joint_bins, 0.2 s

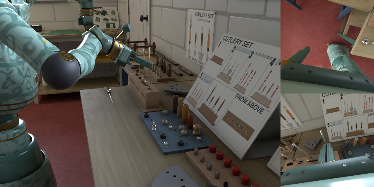R joints 58 43 -68 124 31 -95 -78, 561 -169 166, 89 0 -47, 0 -100 0, 2. L joints 134 69 -127 127 -111 96 -156, 386 317 190, 0 0 -100, 0 -100 0, 110. Torso joints 303. Base. Camera 295 -1134 402, 22 92 -33, 97 -24 -1

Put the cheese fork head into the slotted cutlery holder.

126 128 127 126 124 131 128 1 128 128 128 128 128 128 128 255 128 128 128 128
